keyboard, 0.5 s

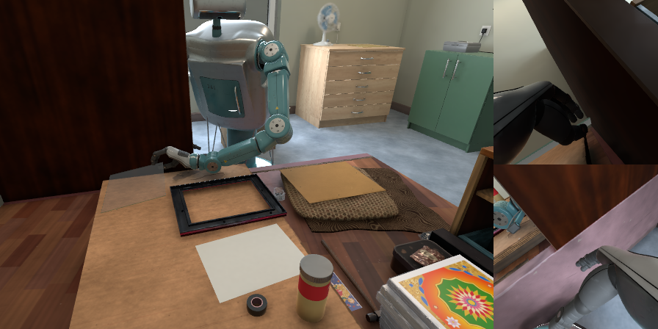R -250 585 1287, 82 54 -19, -45 40 -79, 96, tips 15 -12 123, 21 106 124, 4 106 125. L -340 517 1058, -83 56 9, 56 82 13, 12, tips 16 -33 123, 21 -59 124, 4 -62 124. Camera 616, 1 44 90, 100 -2 0

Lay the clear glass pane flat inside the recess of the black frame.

L> d1 r7 s1 j4 x9 thumb 0 5 1 index 0 -1 1
